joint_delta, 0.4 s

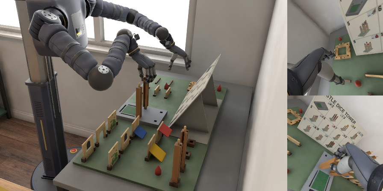R joints 61 28 -75 124 31 -108 90, 463 -69 195, 0 -1 -100, 98 -20 0, 17, tips 15 30 124, 21 62 125, 5 62 125, -12 57 122, -28 58 109. L joints 63 47 -76 99 36 -72 73, 600 239 134, 0 -1 -100, -97 -26 0, 88, tips 15 5 125, 21 -97 127, 4 -99 125, -12 -100 122, -28 -100 105. Torso joints 763. Base. Camera 648 -1292 784, -14 87 -48, 99 17 2

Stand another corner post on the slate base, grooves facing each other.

R495501496496493507500485t501516495i500491497m500493497r500500500l500500500 L500499500499500500499501t500500500i500496498m500499500r500499500l500499500 B500500500
